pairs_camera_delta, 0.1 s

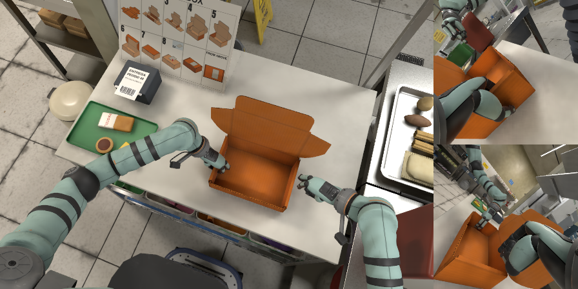R 225 114 844, -30 8 95, -68 -72 -16, 0, tips 18 37 68, 15 40 104, 5 37 63. L -2 78 999, 2 38 93, -94 -29 14, 5, tips 14 -33 103, 17 -50 105, 3 -51 103. Base. Camera 978, -2 -38 -93

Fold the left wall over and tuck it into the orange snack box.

R: position x=+0 y=+0 z=+0 thumb thumb_x=+0 thumb_y=+0 thumb_z=+6 index index_x=-1 index_y=+6 index_z=+2 middle middle_x=+0 middle_y=+0 middle_z=+3 | L: position x=+0 y=+0 z=+0 grip=-5 thumb thumb_x=+2 thumb_y=-8 thumb_z=-3 index index_x=+0 index_y=+7 index_z=-2 middle middle_x=+0 middle_y=+3 middle_z=-1 | base forward=+0 left=+0 turn_left=+0.0
